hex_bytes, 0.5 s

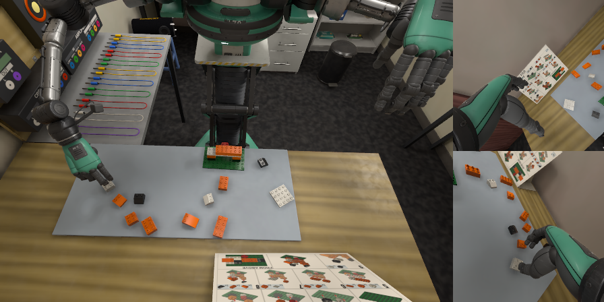R -375 629 301, -1 100 -1, 59 0 -81, 43, tips 15 18 125, 23 76 126, 6 76 125, -10 40 66, -21 39 60. L 288 253 308, 0 100 0, 28 0 96, 96, tips 15 12 123, 21 -106 124, 4 -106 125, -13 -107 122, -28 -104 102. Base. Camera 739, 2 85 53, 100 -3 0

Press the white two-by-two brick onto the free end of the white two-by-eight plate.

6FD79F94F8037FA63B8D3800800800800800800800800800800800800800800800800800800800800800000800800800800800800800800800800800800800800800800800800
